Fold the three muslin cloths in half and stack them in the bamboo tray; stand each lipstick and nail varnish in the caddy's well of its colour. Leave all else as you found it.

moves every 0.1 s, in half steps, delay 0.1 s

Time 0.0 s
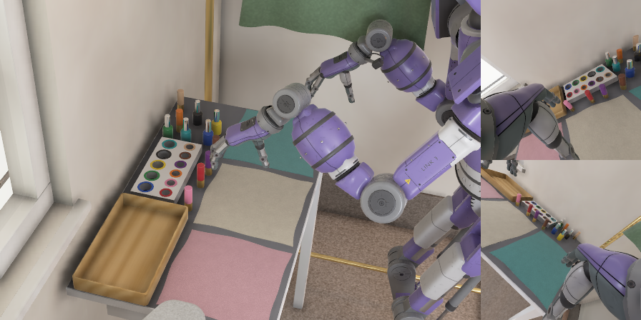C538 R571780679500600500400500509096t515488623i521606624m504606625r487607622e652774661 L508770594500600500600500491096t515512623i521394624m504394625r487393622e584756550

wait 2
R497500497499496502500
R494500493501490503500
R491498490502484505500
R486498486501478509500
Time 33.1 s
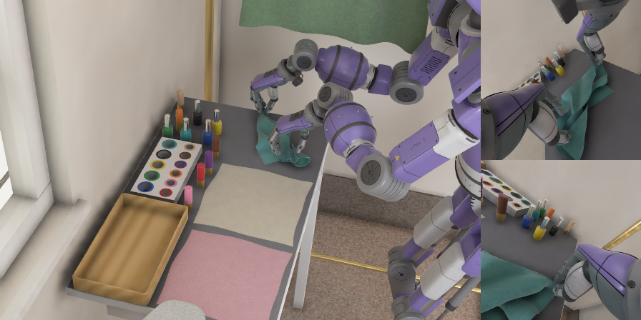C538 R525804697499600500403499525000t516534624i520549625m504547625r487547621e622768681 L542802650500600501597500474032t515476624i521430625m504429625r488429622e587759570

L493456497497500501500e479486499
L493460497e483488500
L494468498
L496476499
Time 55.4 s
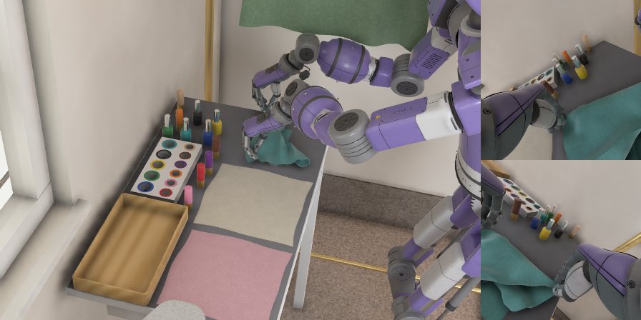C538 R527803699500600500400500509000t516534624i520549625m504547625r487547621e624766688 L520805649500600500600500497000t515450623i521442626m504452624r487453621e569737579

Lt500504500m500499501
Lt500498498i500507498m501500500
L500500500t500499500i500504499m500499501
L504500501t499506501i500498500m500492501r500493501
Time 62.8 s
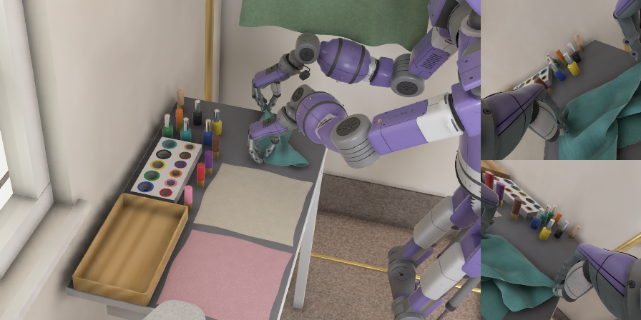C538 R527803699500600500400500509000t516534624i520549625m504547625r487547621e624766688 L524809650498600500600502492000t516465623i517451624m506452626r487453622e571740578

R500498500m500495498 L503494503t501482494i503510497
R502494501 L501486503499502497500t501483494i502510496m499507496
R504492500t501514496i499491496 L500478500500502496500t501484495i501510496m502505497
R507492498500502500500 L497474501
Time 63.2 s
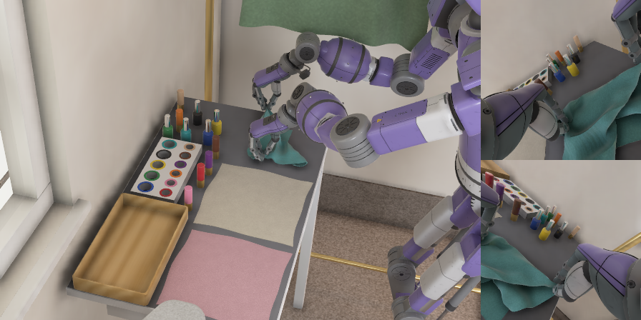C538 R527802699500600500400499509000t516534624i521548625m504546625r487547621e624766688 L524807651499600500600501491000t517463623i521450625m503455624r487453622e570740578

R507490498498504499500i499491496 L496472500501502498500t500486495
R506490496498504499500 L491476501500504500500t499487495i499510496m500504498
R506492496500504500500 L491480501500504500500t499487496
R506494496 L493486502500504500500t499488496
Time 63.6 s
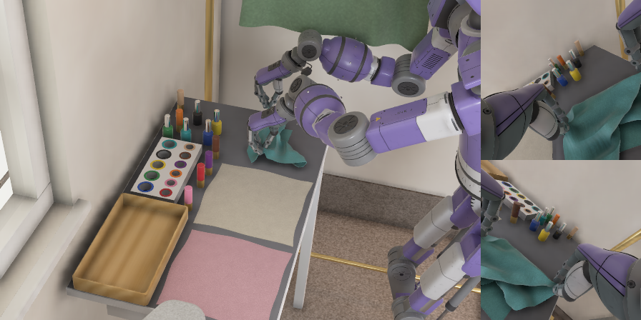C538 R529800698500600500401500511000t516534624i521549625m504547625r487547621e625766688 L523801651500600500599500489000t518463623i522449626m504454625r487453622e569738577

R505496498 L496488500
R503498499
hold
hold
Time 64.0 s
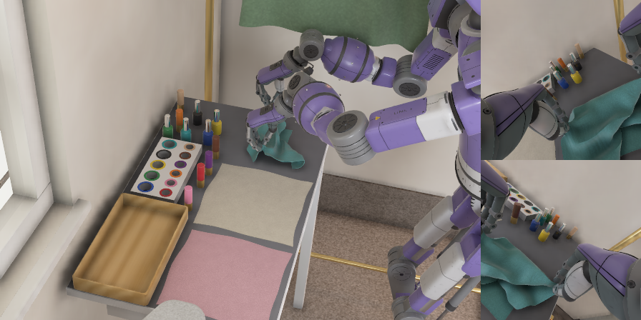C538 R529799698500600500401500512000t516534624i521549625m504547625r487547621e626766687 L522799651500600500599500488000t518463624i522449626m504455624r487453622e568737576

hold
R503492499 L500492500499500502500
R505482498501500503500 L500480500500500504500
R510468497502502507500 L501468498502500507500
R512460496502502507500 L504460495502500507500e487484484
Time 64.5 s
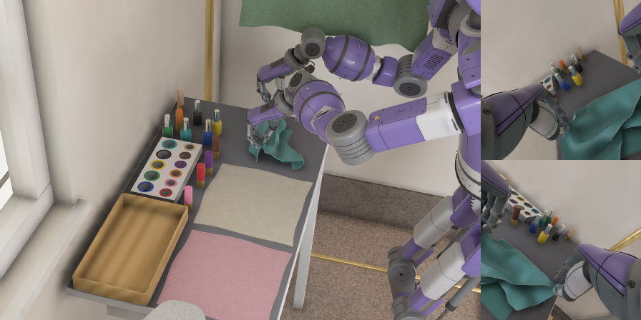C538 R530797697499600500401499512000t516534624i521549625m504547625r487547621e626766688 L522797651499600500599501488000t518463624i522449626m504455624r487453622e567736576

R513454494501500509500 L503452493501500509500
R513450494501500509500 L503448493500500511500
R514448492501500509500 L504448491500500511500
R514446492500500511500 L504444489500500511500
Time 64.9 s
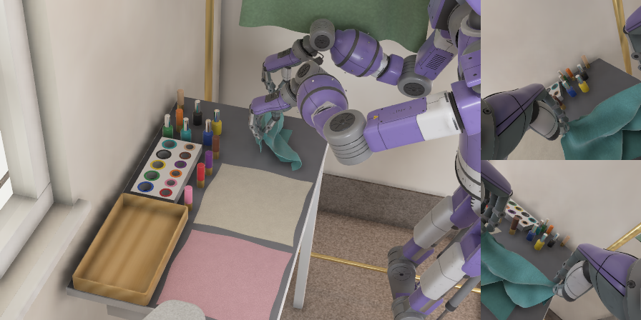C538 R532786696491600501401491513000t516534624i521549625m504547625r487547621e629767688 L523787650491600501599509488000t518463624i522449626m504455624r487453622e565733572

R514448490500500511500 L505446487501500509500
R512448492500500511500 L503448486503500510500e488478481
R511450489502500511500 L502450488502500511500e487478482
R511450487502500511500 L503450486501498513500e489480483
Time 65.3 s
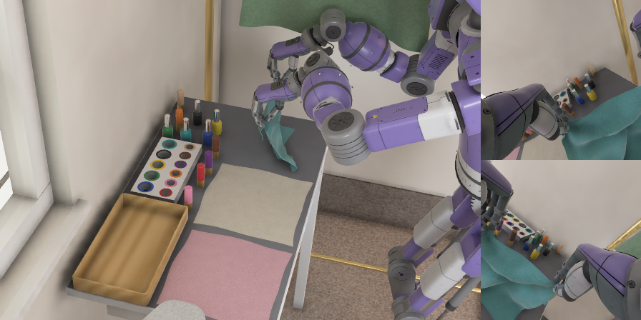C538 R535775694483599502402483512000t516534624i521549625m504547625r487547621e632767689 L523775647483599503598517488000t518463624i522449626m504455624r487453622e563730568

R512452485501500513500 L506450483501498515500
R511448483503500516500 L505448481501498515500
R509450478503502516500 L507450477501500515500
R507450475501502513500 L507450477501500513500
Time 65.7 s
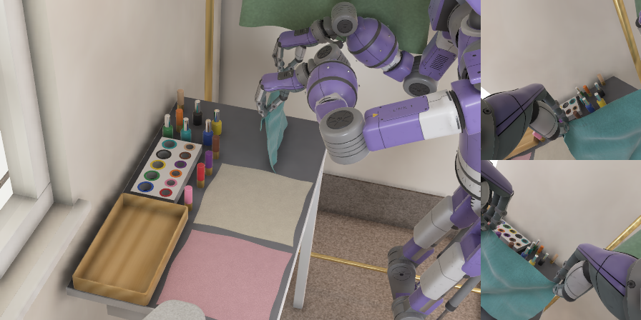C538 R537765691473596504405473512000t516534624i521549625m504547625r487547621e634767688 L524765644473596503596527489000t518463624i522449626m504455624r487453622e561726564

R506452472501500513500 L506452472501498513500
R506452472501500513500 L506454472501498515500e492480476
R506458472501500513500 L505458474501498513500e492480476
R505464476502502511500 L504464478502500511500e494484481
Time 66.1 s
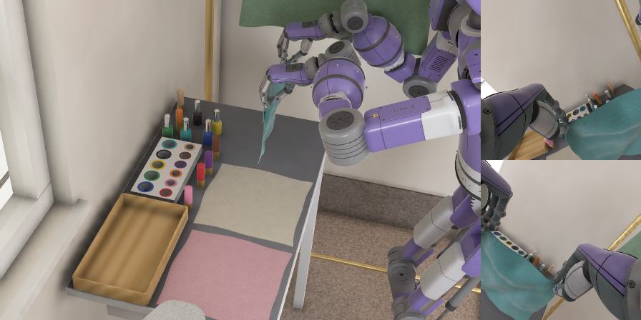C538 R538755686464593505408464513000t516534624i521549625m504547625r487547621e633768687 L525755638463593504592537490000t518463624i522449626m504455624r487453622e559723559

R503474482501500509500 L502474484501500509500
R500484489500500504500 L502486488
R500492496501500503500 L500494494
hold
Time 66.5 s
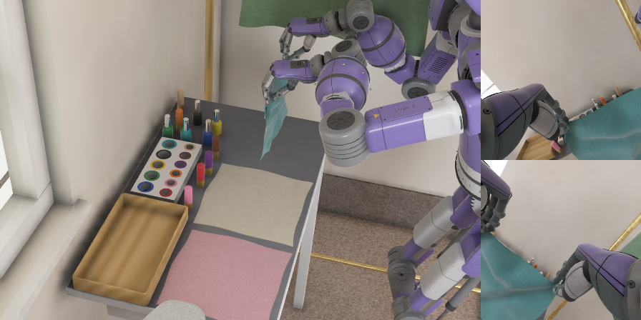C538 R538750682459591506410459513000t516534624i521549625m504547625r487547621e632769685 L525750635458591505590542490000t518463624i522449626m504455624r487453622e559720555

hold
hold
hold
hold
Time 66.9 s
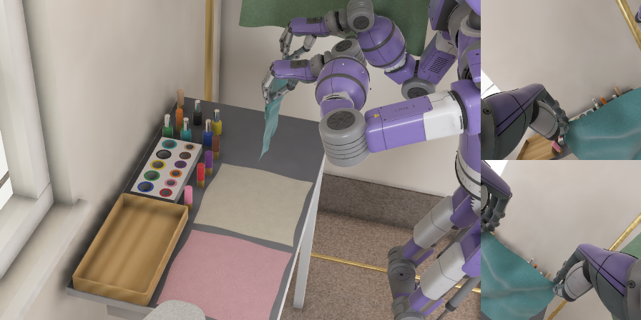C538 R538749682459591506410458513000t516534624i521549625m504547625r487547621e632769685 L525750635458591504590542490000t518463624i522449626m504455624r487453622e559720555

hold
hold
hold
hold
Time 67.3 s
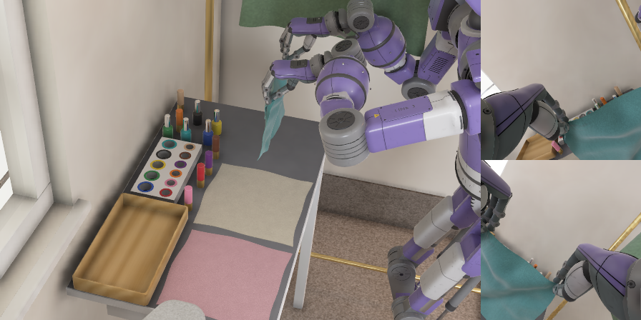C538 R538750682459591506410458513000t516534624i521549625m504547625r487547621e632769685 L525750635458591504590542490000t518463624i522449626m504455624r487453622e559720555

hold
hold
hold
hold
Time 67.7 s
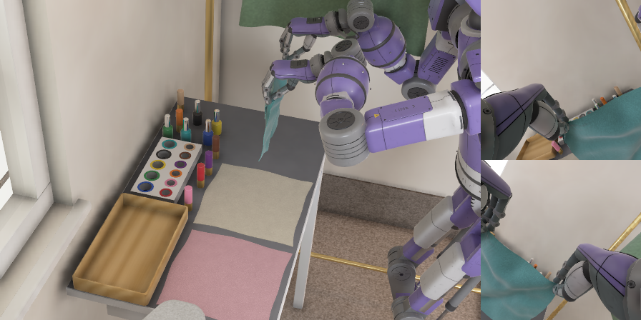C538 R538750682459591506410458513000t516534624i521549625m504547625r487547621e632769685 L525750635458591504590542490000t518463624i522449626m504455624r487453622e559720555

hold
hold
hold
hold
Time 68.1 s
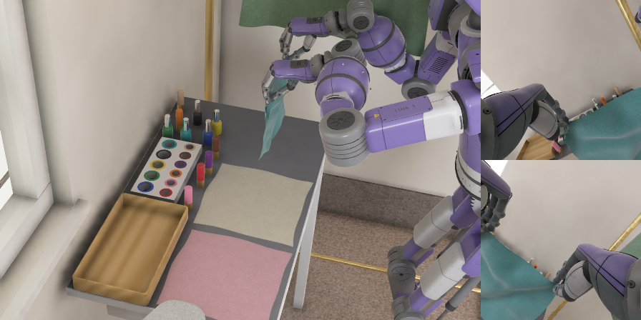C538 R538750682459591506410458513000t516534624i521549625m504547625r487547621e632769685 L525750635458591504590542490000t518463624i522449626m504455624r487453622e559720555

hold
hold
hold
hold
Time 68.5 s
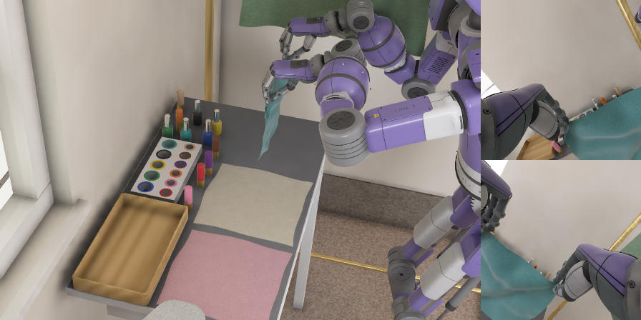C538 R538750682459591506410458513000t516534624i521549625m504547625r487547621e632769685 L525750635458591504590542490000t518463624i522449626m504455624r487453622e559720555

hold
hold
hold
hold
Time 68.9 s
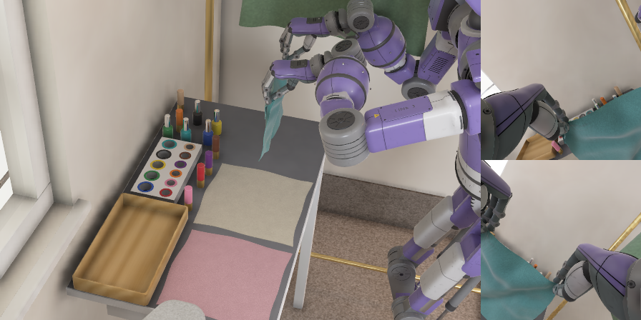C538 R538750682459591506410458513000t516534624i521549625m504547625r487547621e632769685 L525750635458591504590542490000t518463624i522449626m504455624r487453622e559720555

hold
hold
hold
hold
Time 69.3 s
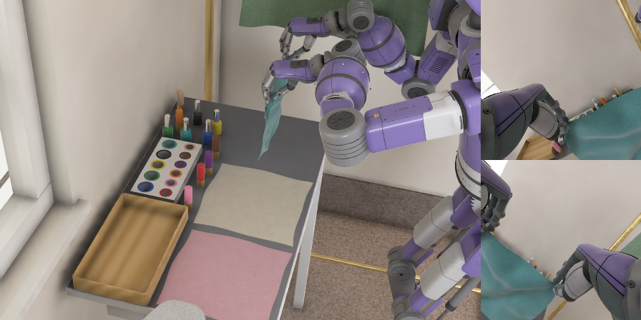C538 R538750682459591506410458513000t516534624i521549625m504547625r487547621e632769685 L525750635458591504590542490000t518463624i522449626m504455624r487453622e559720555

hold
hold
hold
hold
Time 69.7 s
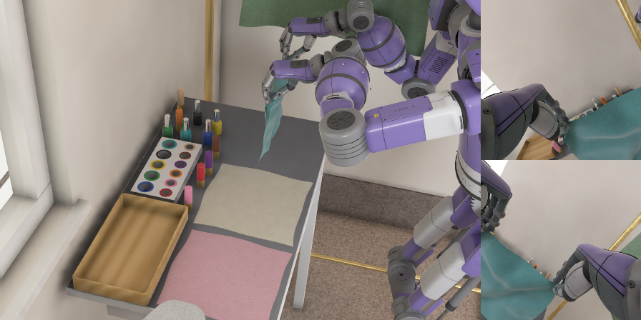C538 R538750682459591506410458513000t516534624i521549625m504547625r487547621e632769685 L525750635458591504590542490000t518463624i522449626m504455624r487453622e559720555

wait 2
R497496486499500502500 L501496487501500503500
R494494472 L500492472
R492488454500498504500 L496488454500500504500
R490486443 L494486442500500504500e506488445
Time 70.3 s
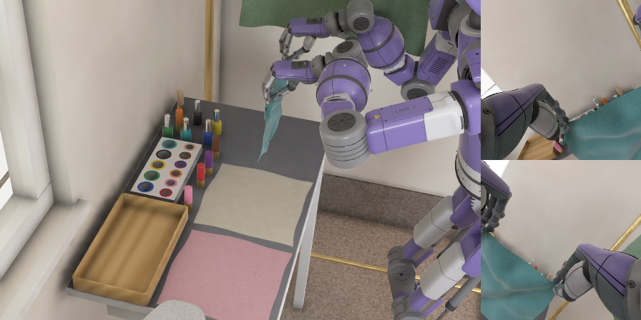C538 R537749680458591506410458513000t516534624i521549625m504547625r487547621e631769683 L525749632457590505590543490000t518463624i522449626m504455624r487453622e559720552

R487484433500498504500 L495484430500498504500e509484431
R485482426500498506500 L495482423500498504500e515484422
R486482424500498506500e468500473 L494482421500500506500e522486420
R485480422500498506500e463494484 L494480421500500506500e527484416
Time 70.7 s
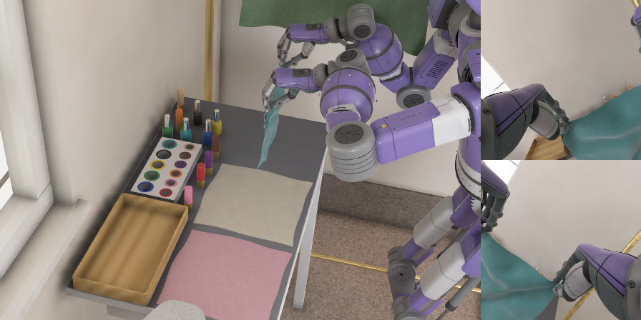C538 R535746669455589506411455512000t516534624i521549625m504547625r487547621e625770676 L524746621455589505589545491000t518463624i522450626m504455624r487453622e561718538

R484480423502498507500e460488498 L494482421500500506500e533482418
R484482423500498506500e459488491 L494482421500498506500e538480418
R486482424500498506500e453486493 L494482421500498504500e542480422
R485482422500498506500e448480497 L494480419500500504500e549480420
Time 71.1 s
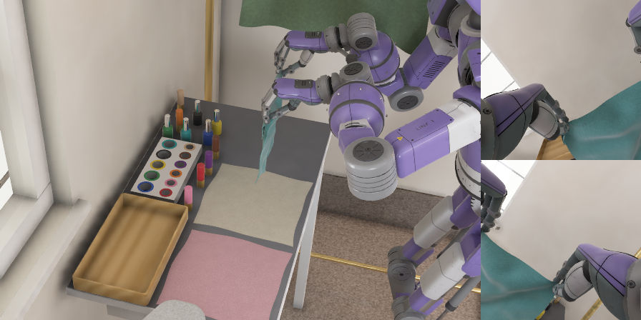C538 R532742651451587506414450510000t516534624i521549625m504547625r487547621e617768674 L523742602450587505586550491000t518463624i522450626m504455624r487453622e567714521

R484482423500498506500e447478493 L494480421502500507500e555480423
R483482425500498504500e446476484 L495482423e559478428
R486482424500496504500e444472485 L495482423500498504500e564476432
R485482426500498506500e443468487 L493482422500498506500e569476436
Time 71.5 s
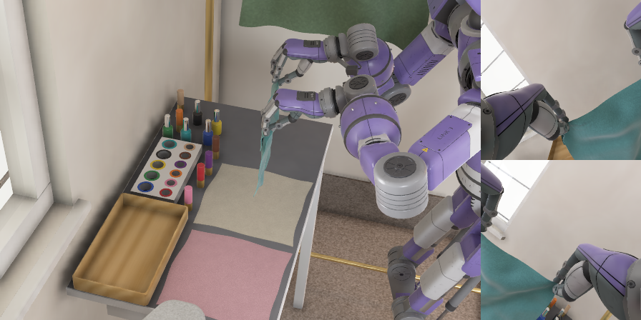C538 R528738634447585505416447509000t516534624i521549625m504547625r487547621e606764671 L522738586447584505584554492000t518463624i522450626m504455624r487453622e579710505

R486484435500498506500e455476479 L495484430500500506500
R488486442500498504500e468484466 L497486441500500504500
R492490459501498503500 L497490456501500503500
R495492473 L498492471501500503500
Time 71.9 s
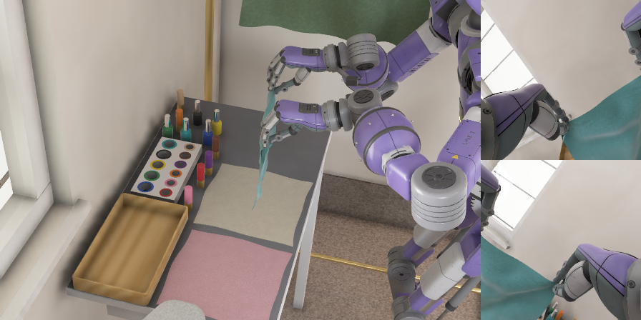C538 R526735622444583505418444508000t516534624i521549625m504547625r487547621e597759667 L521735572444583505582556492000t518463624i522450626m504455624r487453622e592705494

R497498486 L499498485
hold
R500500500499500502500
hold
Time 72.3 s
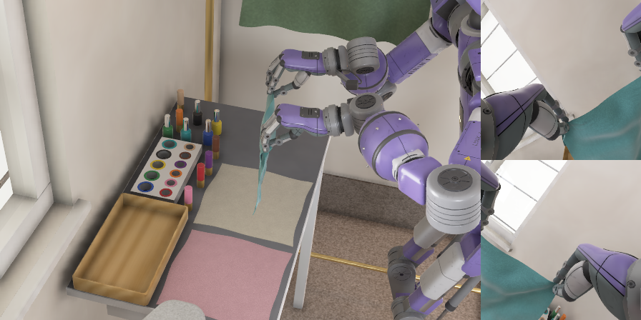C538 R525733616443582505418443507000t516534624i521549625m504547625r487547621e595758664 L520733567443582505581558492000t518463624i522450626m504455624r487453622e596704492

hold
hold
B502502499
B504506498
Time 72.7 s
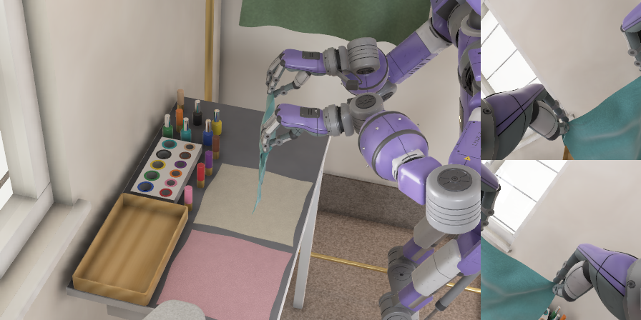C538 R525733616442582505419442508000t516534624i521549625m504547625r487547621e595759664 L520733567443582505581558492000t518463624i522450626m504455624r487453622e596704492

B508511496
B511516494
B514521493
B517524492
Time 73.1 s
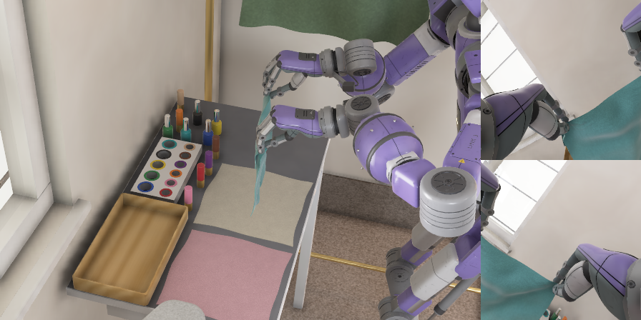C538 R522733614442582505419442509000t516534624i521549625m504547625r487547621e593759661 L517733565443582506581558491000t518463624i522450626m504455624r487453622e592704489

B520527490
L498500499 B522531488
B523533488
B525536487
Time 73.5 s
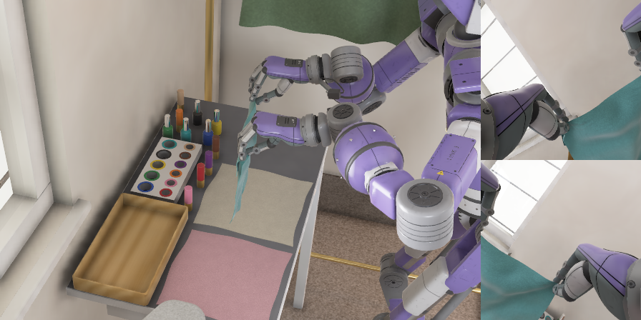C538 R515733608443582507419442510000t516534624i521549625m504547625r487547621e586759652 L508733559443582507581558490000t518463624i522450626m504455624r487453622e580704480

B527538486
B528539486
B528540486
B527539486
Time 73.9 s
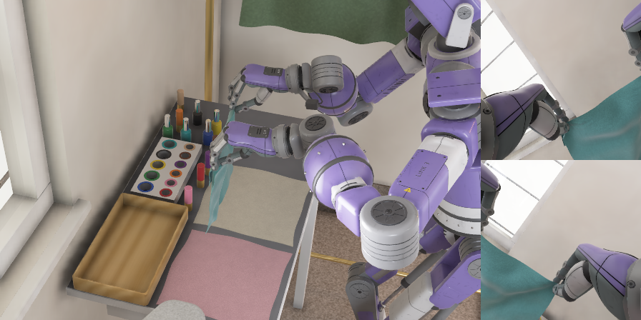C538 R503733600443582509420442514000t516534624i521549625m504547625r487547621e575759640 L495733551443582510581558486000t518463624i522450626m504455624r487453622e562704468

B527538486
B527537486
B525534487
B523532488
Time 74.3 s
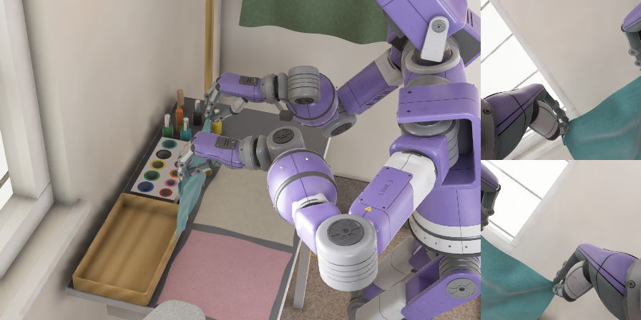C538 R488733589443582512420442517000t516534624i521549625m504547625r487547621e563759628 L477733541444582512580558483000t518463624i522450626m504455624r487453622e544704457

B521530489
B519528491
B516524492
B513519493
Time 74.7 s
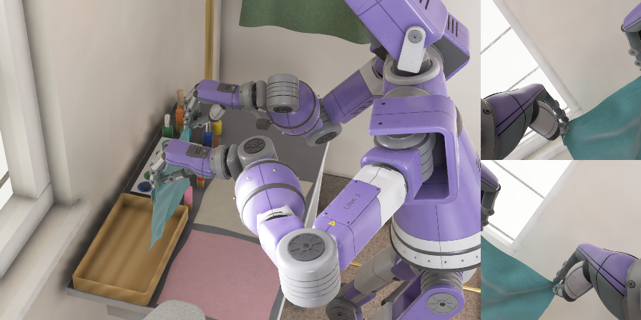C538 R477733583444582513421442520000t516534624i521549625m504547625r487547621e554759619 L465733534444582514579558480000t518463624i522450626m504455624r487453622e529704449

B510514494
B507510496
B504506498
hold
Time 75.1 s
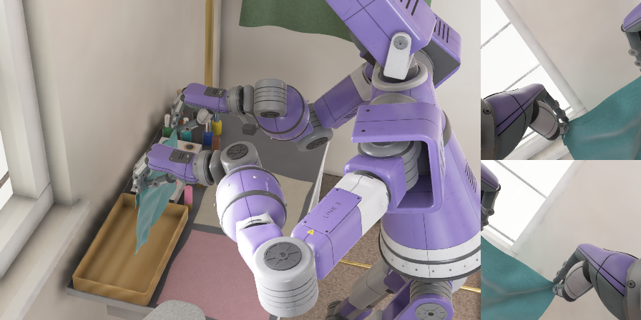C538 R471733580444582514421442521000t516534624i521549625m504547625r487547621e549759614 L458733531444582515579558479000t518463624i522450626m504455624r487453622e521704445

hold
hold
hold
hold
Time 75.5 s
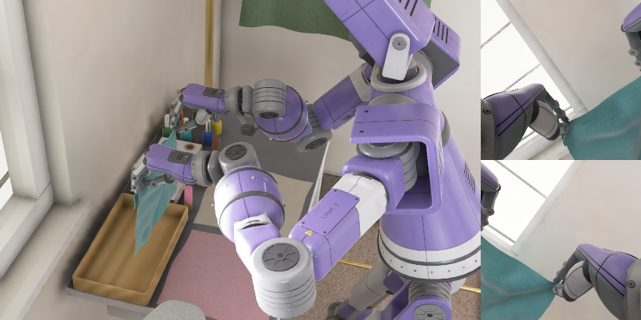C538 R471733579444582514421442521000t516534624i521549625m504547625r487547621e548759614 L458733531444582515579558479000t518463624i522450626m504455624r487453622e520704444

hold
hold
hold
hold
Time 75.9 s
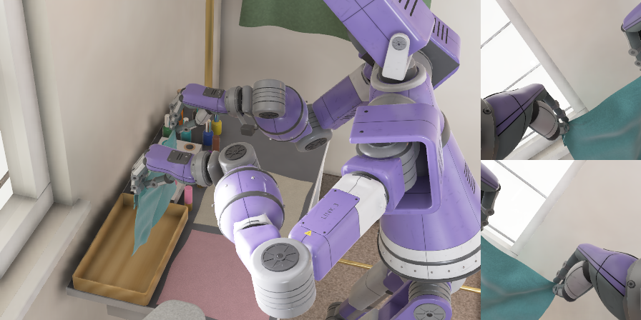C538 R471733579444582514421442521000t516534624i521549625m504547625r487547621e548759614 L458733531444582515579558479000t518463624i522450626m504455624r487453622e520704444

hold
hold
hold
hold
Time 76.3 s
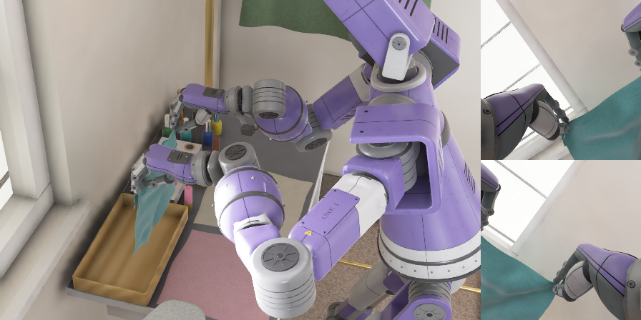C538 R471733579444582514421442521000t516534624i521549625m504547625r487547621e548759614 L458733531444582515579558479000t518463624i522450626m504455624r487453622e520704444

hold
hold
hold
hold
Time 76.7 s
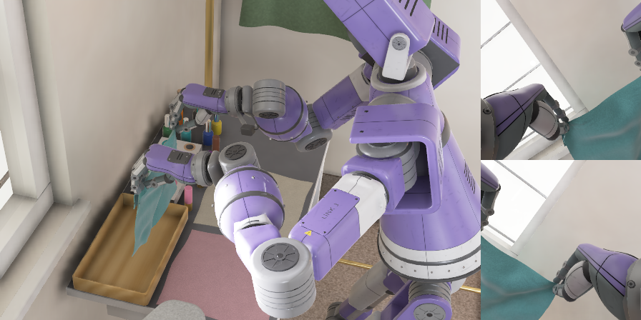C538 R471733579444582514421442521000t516534624i521549625m504547625r487547621e548759614 L458733531444582515579558479000t518463624i522450626m504455624r487453622e520704444

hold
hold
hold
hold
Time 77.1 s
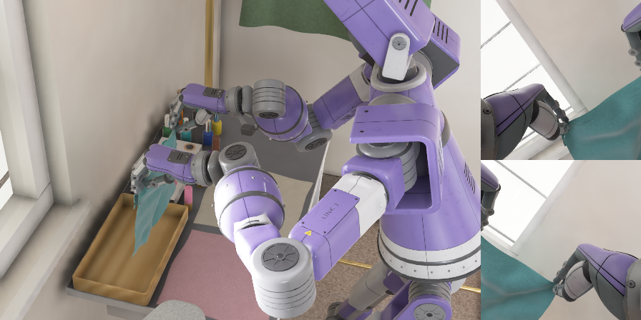C538 R471733579444582514421442521000t516534624i521549625m504547625r487547621e548759614 L458733531444582515579558479000t518463624i522450626m504455624r487453622e520704444

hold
R493500502 L493500502
R486500503 L486500503
R476502506499500497500 L476502506499500497500
R469502508 L469502508
R464504510499500497500e481482516 L462504509499500497500
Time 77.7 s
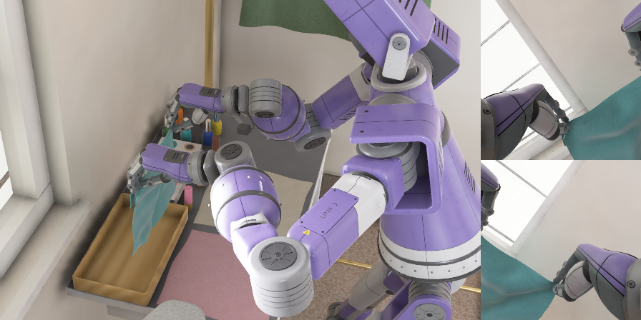C538 R469733580444582515421442521000t516534624i521549625m504547625r487547621e547758614 L456733532445582515579557479000t518463624i522450626m504455624r487453622e519704445

R462506509499500497500e477474528 L462506509499500497500
R462508511500500496500e478476524 L462508509499500497500
R464508510e481476521 L464508510500500496500
R466510511499500497500e483476523 L464510510
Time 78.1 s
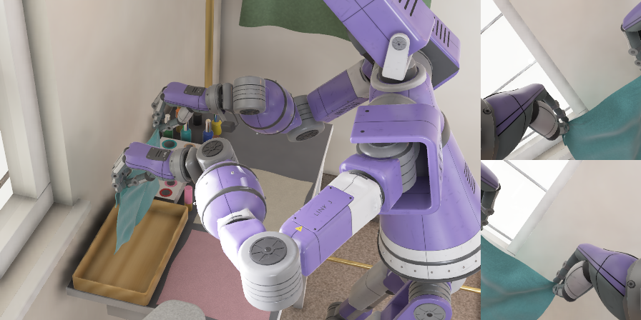C538 R460735582447583514419445522000t516534624i521549625m504547625r487547621e543754617 L448735534447583514580555478000t518463624i522450626m504455624r487453622e515705448

R466510511499500497500e485480516 L464510510499500497500
R466514511500500496500e489486507 L465514508499500497500
R467514507500500496500 L467514507500500496500
R469516508500500496500 L469520508500500496500
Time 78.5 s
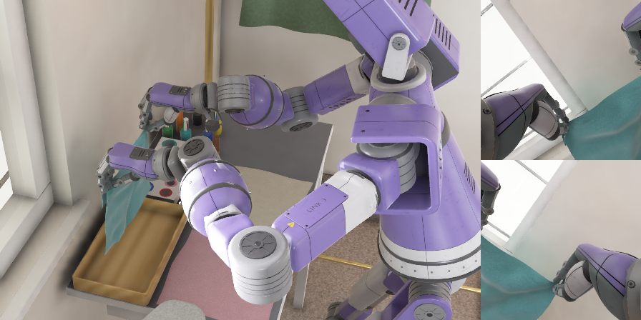C538 R453737584449585514418447522000t516534624i521549625m504547625r487547621e540750621 L440737536449585513582553478000t518463624i522450626m504455624r487453622e512706452

R469520508497498497500 L469522508500500496500
R471526508497500497500 L471526508500500496500
R471528508500500496500 L472528506498500495500
R476526506500500496500 L476526506
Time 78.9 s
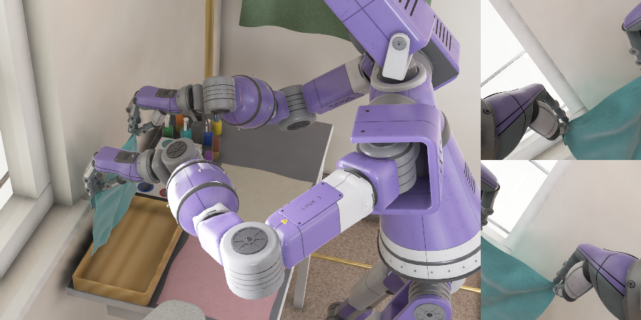C538 R447742586452587513416450523000t516534624i521549625m504547625r487547621e539749620 L434742537452587513584550478000t518463624i522450626m504455624r487453622e509707456

R481522506 L481522504499500497500
R488520504499500497500 L488518504
R490514503 L490512503
L496506500
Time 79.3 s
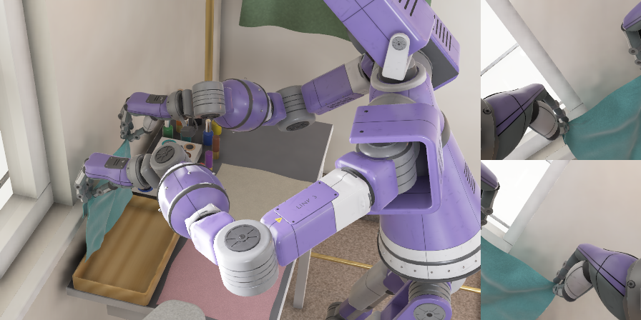C538 R443747587454588513415453523000t516534624i521549625m504547625r487547621e538749619 L430747538454588512585547477000t518463624i522450626m504455624r487453622e507709459

L498502499
hold
L500500500501500498500
hold
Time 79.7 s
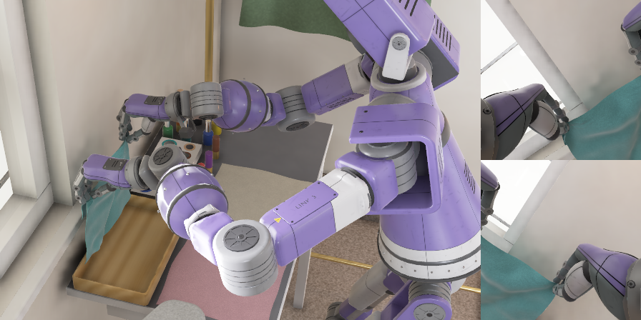C538 R442747587454588512415453523000t516534624i521549625m504547625r487547621e538748619 L429747538454588512585548477000t518463624i522450626m504455624r487453622e507709459

hold
hold
hold
hold
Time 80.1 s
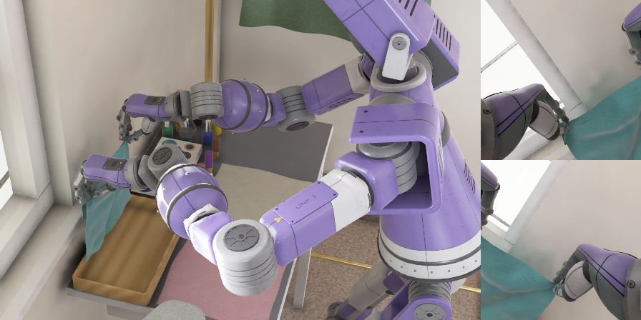C538 R442747587455588513415453523000t516534624i521549625m504547625r487547621e538748619 L429747538455588513585547477000t518463624i522450626m504455624r487453622e507709459

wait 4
R500502500
R500506500 L500506500
R502510501 L503510499
R504516500499500497500 L504518500498500499500e499498502
R507520498 L505520498499498497500
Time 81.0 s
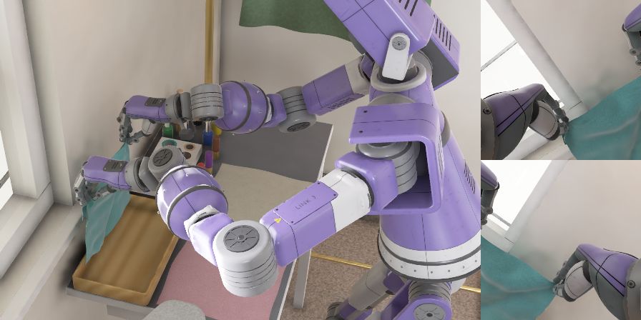C538 R442749587455588513415453523000t516534624i521549625m504547625r487547621e539749619 L430749538455588513585547477000t518463624i522450626m504455624r487453622e507710459

R507524498499498497500 L507522498499498497500
R510528497499498497500 L511528498499500497500
R514526497499500497500 L514526497499500497500
R517524496500500496500 L515524495499500497500
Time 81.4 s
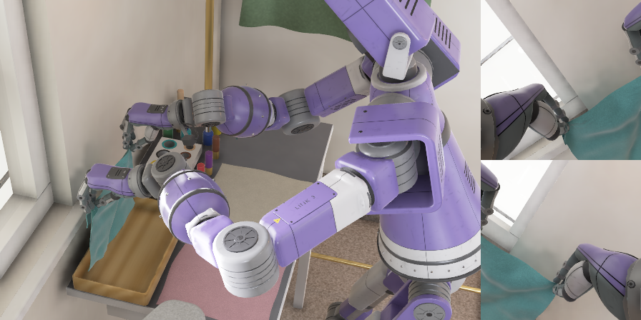C538 R444754586456589511414455523000t516534624i521549625m504547625r487547621e541751619 L431754538456589511586545477000t518463624i522450626m504455624r487453622e507710459

R519524494500500496500 L519522494500500496500
R520524493 L520524493
R520522493499500497500e512510507 L520522493499500497500
R519522494498500495500 L519524494497500497500
